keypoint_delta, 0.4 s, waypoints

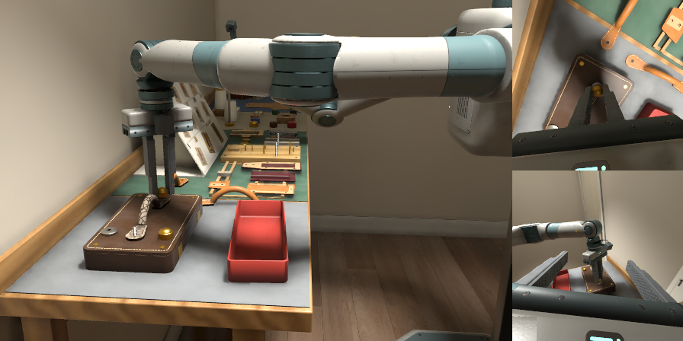R -122 115 1199, -35 7 -93, -90 26 36, 128. L -191 332 966, 0 100 0, 85 0 52, 24. Base. Camera 398, 0 29 96, 100 0 0

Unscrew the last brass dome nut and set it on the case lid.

R500500500 L500499501514500490484500508 B500500500
